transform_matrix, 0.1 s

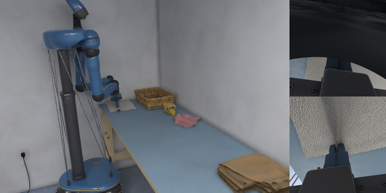R 324 37 41, 4 -1 -100, 99 -9 4, 5. L 346 278 41, 4 1 -100, 99 -10 4, 6. Base. Camera -343 -2194 788, 38 88 -28, 91 -41 -5
right matrix: 0.090 0.995 0.044 0.324 0.996 -0.090 -0.006 0.037 -0.002 0.044 -0.999 0.041; gripper: 0.005
left matrix: 0.096 0.995 0.037 0.346 0.995 -0.097 0.009 0.278 0.012 0.036 -0.999 0.041; gripper: 0.006
base: 0.000 0.000 0.000

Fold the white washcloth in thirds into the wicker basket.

right matrix: 0.082 0.994 0.070 0.328 0.997 -0.081 -0.011 0.034 -0.005 0.071 -0.997 0.056; gripper: 0.000
left matrix: 0.096 0.993 0.070 0.350 0.995 -0.096 -0.005 0.276 0.002 0.070 -0.998 0.056; gripper: 0.007
